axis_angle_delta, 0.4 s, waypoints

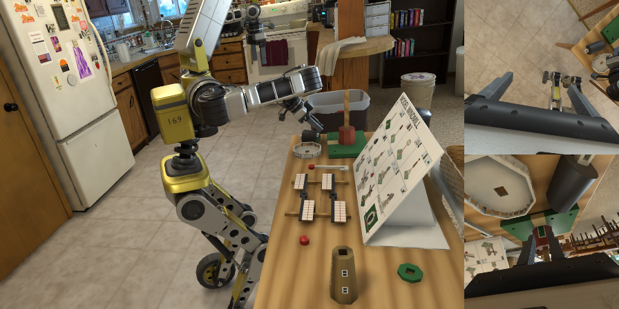R 491 0 90, 58 -31 -75, 47 88 0, 25. L 384 339 338, 0 0 -100, 0 -100 0, 110. Base. Camera -102 -1128 624, 17 88 -43, 95 -26 -16

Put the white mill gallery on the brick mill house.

right position: -4.2 2.6 -3.1; rotation: 0.48 0.88 0.00 5.6; gripper: 1.5
left position: 0.0 0.0 0.0
base: 0.0 0.0 0.0
